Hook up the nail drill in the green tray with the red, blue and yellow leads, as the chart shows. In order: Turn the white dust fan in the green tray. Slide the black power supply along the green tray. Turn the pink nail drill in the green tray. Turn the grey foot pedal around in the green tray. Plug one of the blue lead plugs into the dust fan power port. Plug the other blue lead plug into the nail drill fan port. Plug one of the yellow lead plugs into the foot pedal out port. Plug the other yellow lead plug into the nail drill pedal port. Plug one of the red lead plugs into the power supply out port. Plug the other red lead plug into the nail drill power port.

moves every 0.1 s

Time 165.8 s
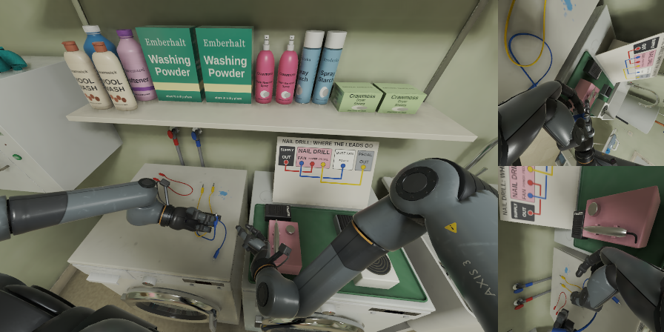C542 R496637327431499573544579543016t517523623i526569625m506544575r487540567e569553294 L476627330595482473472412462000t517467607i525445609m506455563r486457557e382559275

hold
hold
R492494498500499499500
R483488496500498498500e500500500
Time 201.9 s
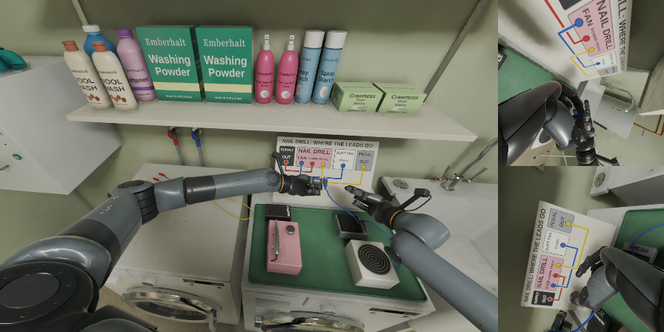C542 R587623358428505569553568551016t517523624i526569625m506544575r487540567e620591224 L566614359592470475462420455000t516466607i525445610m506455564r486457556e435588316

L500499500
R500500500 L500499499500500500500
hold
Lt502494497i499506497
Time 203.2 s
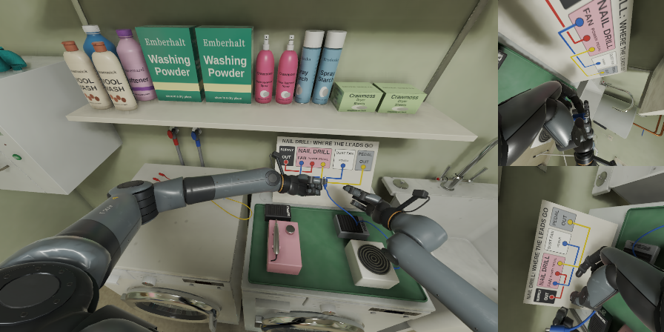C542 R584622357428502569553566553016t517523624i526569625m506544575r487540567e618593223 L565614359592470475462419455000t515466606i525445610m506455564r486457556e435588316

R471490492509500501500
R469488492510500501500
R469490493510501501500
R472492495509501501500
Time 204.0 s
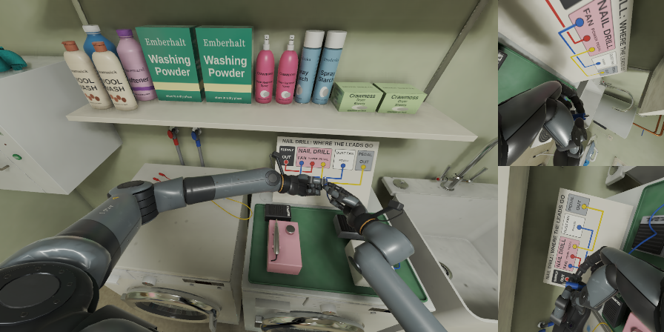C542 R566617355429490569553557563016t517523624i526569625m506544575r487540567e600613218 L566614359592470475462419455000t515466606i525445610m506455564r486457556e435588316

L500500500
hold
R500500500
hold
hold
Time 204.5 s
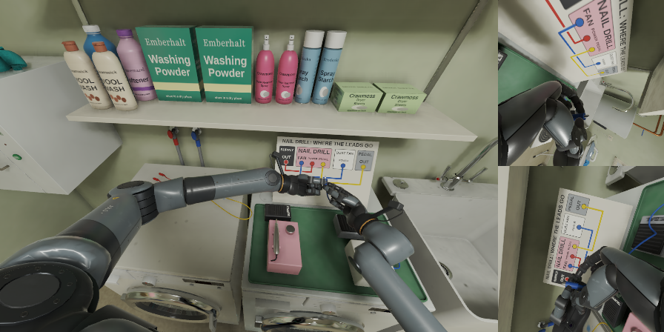C542 R566617355429490569553557563016t517523624i526569625m506544575r487540567e600613218 L566614359592470475462419455000t515466606i525445610m506455564r486457556e435588316

R500500500501500500500
hold
R499499501499498498500
R497499502495495493500
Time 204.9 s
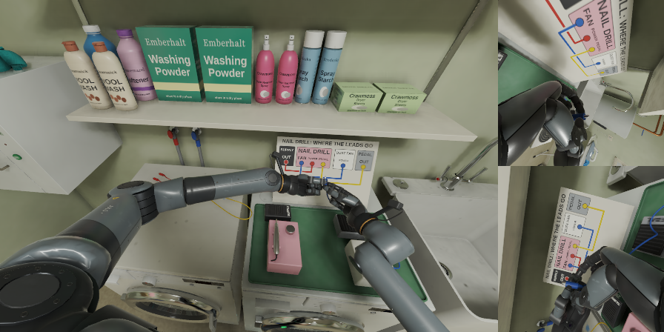C542 R566617355427492568553557563016t517523624i526569625m506544575r487540567e601613218 L566614359592470475462419455000t515466606i525445610m506455564r486457556e435588316

R497499503494494492500e528475513
R498500502496497495500
hold
hold
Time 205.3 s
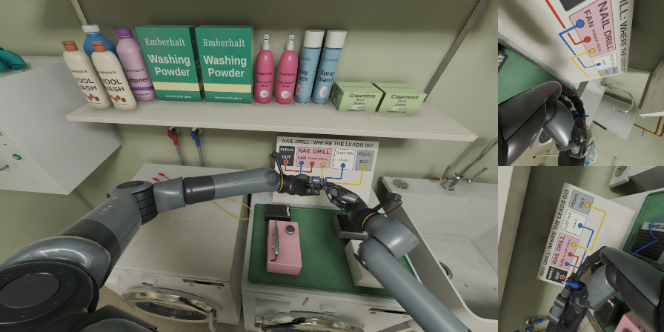C542 R565617355425500566554556562016t517523624i526569625m506544575r487540567e608607221 L565615359592470476462419455000t515466606i525445610m506455564r486457556e434588316

hold
hold
Rt504509500i499495500
Rt504511500i499490497
Rt503511500i499490497
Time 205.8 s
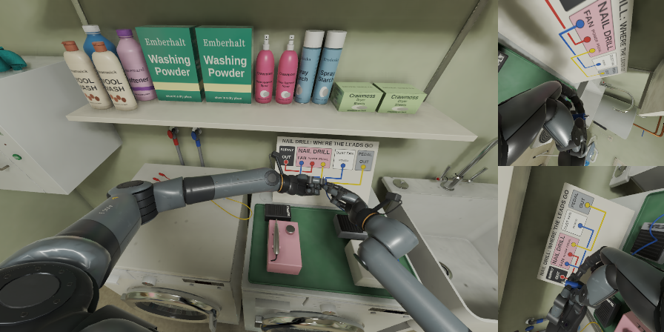C542 R565617355424500566554556562009t520529624i525565625m506544575r487540567e608607221 L565614359592470476462419455000t515466606i525445610m506455564r486457556e434588316

Rt502512499i499490497
Ri499490496
Rt503515497i499490496
Rt504518495i499490496
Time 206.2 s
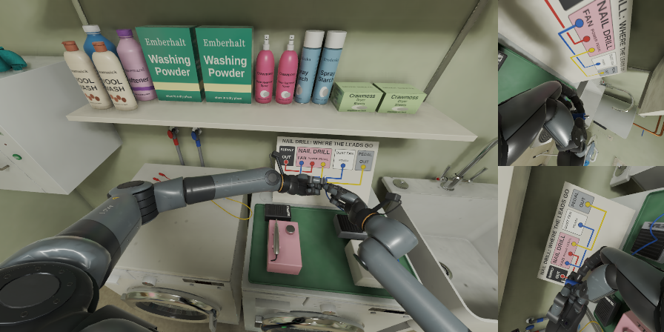C542 R565617355424500565554556563000t520536624i524556621m506544575r487540567e608607221 L565614359592470475462419455000t516466606i525444610m506455564r486457556e435588316

Rt505519494i499491496
Rt505519493
Rt506519493
hold
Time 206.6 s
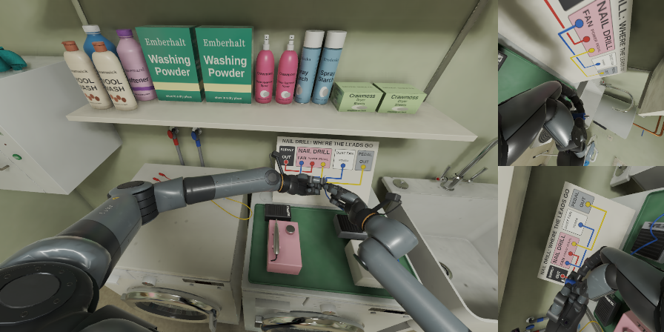C542 R565617355424500565554556563000t521538624i524556621m506544575r487540567e608607221 L565614359592470476462420455000t516465606i525444610m506455564r486457556e435588316

Rt506519492
Rt502508497i499493497
Rt501503499i500497499
Rt500499500i500501500
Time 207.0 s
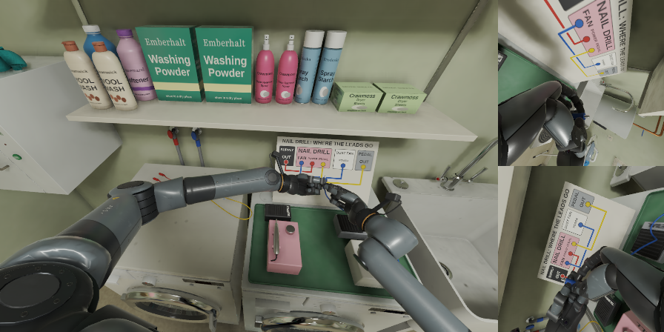C542 R565617355424500565554556563000t521538624i524556621m506544575r487540567e608607221 L565614359592470475462419455000t516465606i525444610m506455564r486457556e435588316

Rt500499500
Rt500499500i500503501
Rt500498500i500503501
Rt500493499i501508501
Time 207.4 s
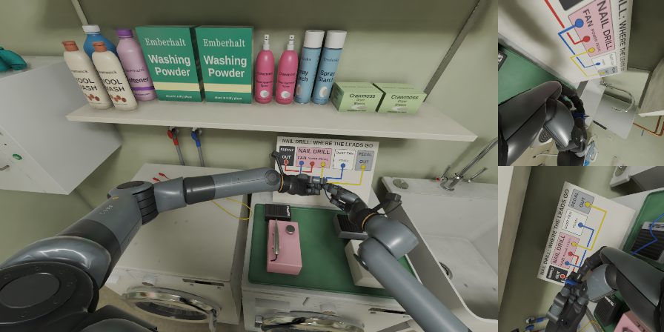C542 R565617355424500565554556563000t520536624i525558622m506544575r487540567e608607221 L565614359592470475462419455000t516466606i525444610m506455564r486457556e435588316

Rt499486499i501511502
Rt497486499i501512502
Ri501513503
Rt498499500i501511502
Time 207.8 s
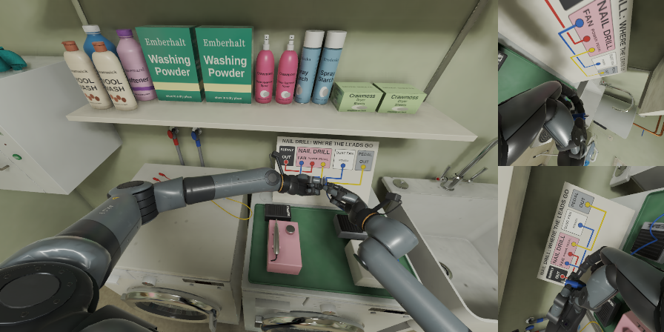C542 R565617355424500565554556563018t518522623i526570624m506544575r487540567e608607221 L565614359592470476462419455000t515466606i525444610m506455564r486457556e435588316

Rt499503500i501509501
hold
Ri500502500
Ri500500501
Ri500496500
Ri500495500
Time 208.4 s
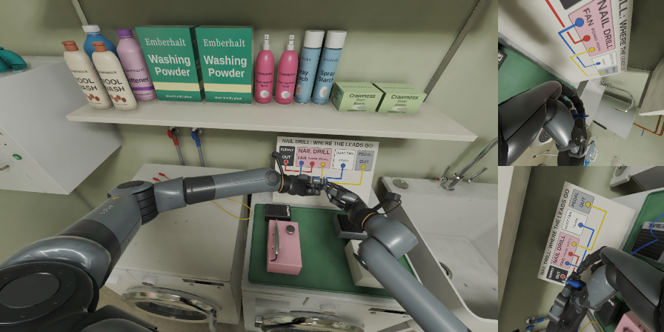C542 R565617356424500565554556563019t517525623i526577625m506544575r487540567e608607222 L566614359592470475462419455000t515466606i525444610m506455564r486457556e435588316

Ri500495499
Ri500495499
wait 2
Ri500497500
R502499499
R506497497
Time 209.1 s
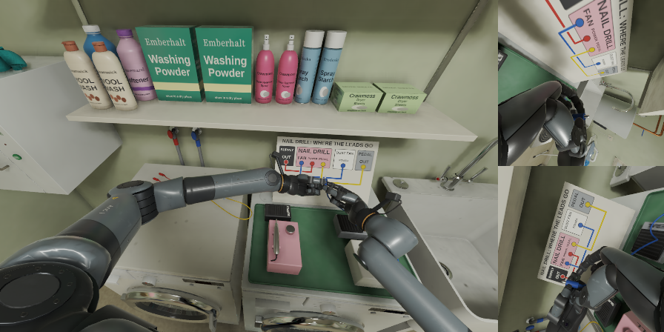C542 R565617355424500565554556563017t517525623i526573625m506544575r487540567e608606221 L565614359592470475462419455000t515466606i525445610m506455564r486457556e435588316

R507495496
hold
hold
Ri500498500
Ri500497500
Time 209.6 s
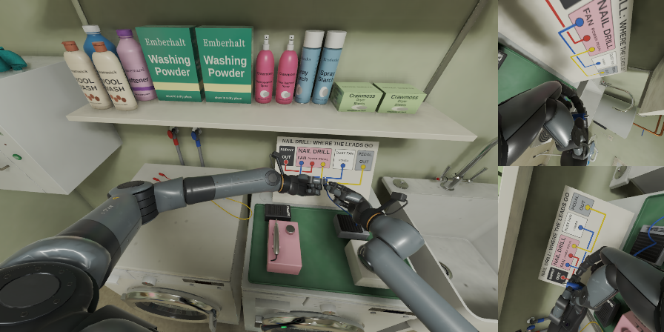C542 R567616354424500565554556563016t517525623i526571625m506544575r487540567e610605220 L566614359592470475462419455000t515466606i525445610m506455564r486457556e435588316

Ri500497500
R500501500500499500500i500498500
R498502502499498498500
R496503504498498497500
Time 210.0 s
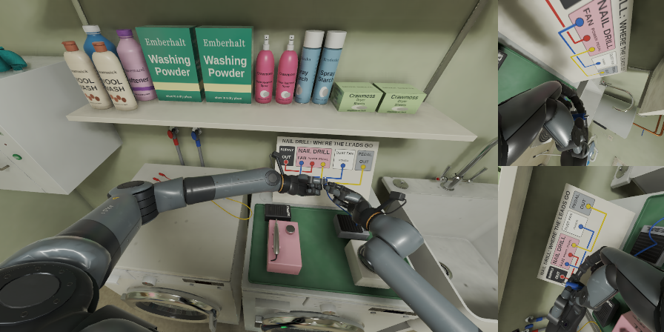C542 R566616355423502564554556563014t517525623i525568625m506544575r487540567e610604221 L566614359592470475462419455000t515466606i525445610m506455564r486457556e435588316

R494503504498498497500
R494503503498498497500
hold
hold
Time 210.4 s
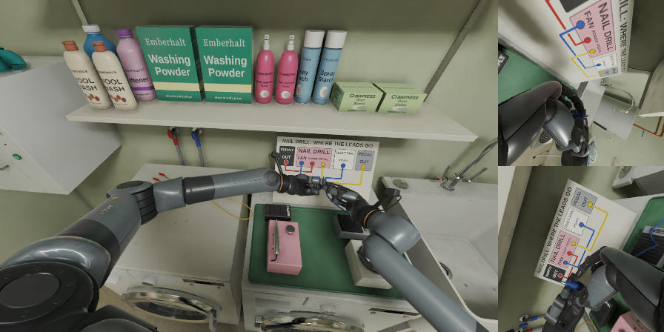C542 R565617356422506563555555563014t517525623i525568625m506544575r487540567e612602224 L565615359592470476462419455000t515466606i525445610m506455564r486457556e434588316

hold
hold
Rt504509501i500495501
Rt503510501i499490497
Rt503511500i499490497
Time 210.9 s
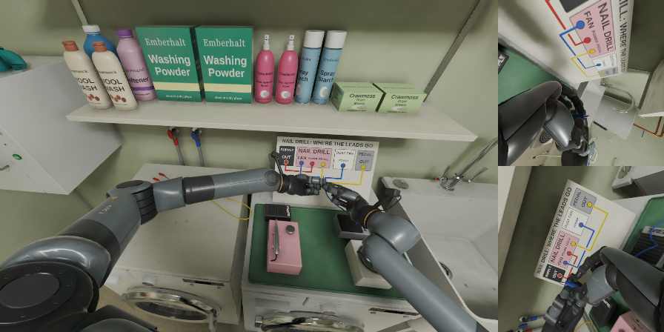C542 R565618356422506563555555563005t520532624i525563624m506544575r487540567e611602223 L565614359592470476462419455000t515466606i525445610m506455564r486457556e434588316

Rt502512498i499490497 Lt501496499i499507496
Rt503517496i499490496
Rt504519495i499490496
Rt505519494
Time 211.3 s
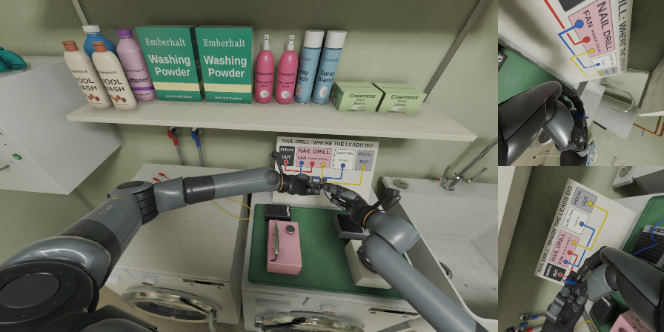C542 R565617356422506562554555563000t520538624i524556621m506544575r487540567e611602224 L565614360592470476462420455000t514465606i525445610m506455564r486457556e435588316

Rt506519494i499491496
Rt506519493
Rt506519493
hold
